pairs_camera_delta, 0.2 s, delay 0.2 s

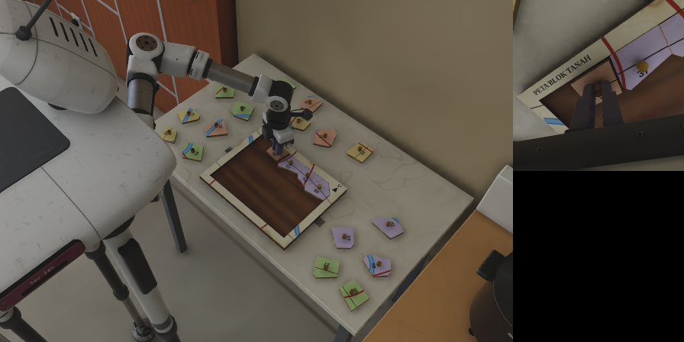R 63 -67 1513, 1 59 81, 43 73 -53, 10. Base. Camera 1223, -1 -59 -81

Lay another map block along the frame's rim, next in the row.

position x=+4 y=+5 z=+5 rotation rx=+0.0 ry=+0.0 rz=+0.0 grip=-10
